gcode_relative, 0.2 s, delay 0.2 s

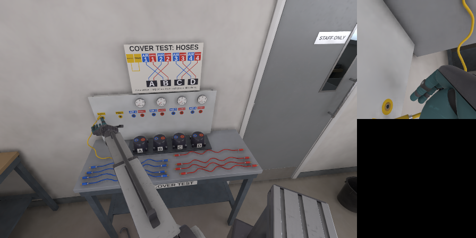R 827 -443 1069, 84 -50 21, 35 22 -91, 39, tips 22 17 122, 21 68 123, 4 74 123, -12 74 119, -28 76 107. Base. Head -64 35. Camera -8 91 1696, 35 -74 -58, -90 -43 0

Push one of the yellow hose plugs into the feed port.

G91 G1 X0.3 Y1.8 Z0.4 A-0.5 B0.1 C2.2 S39.3
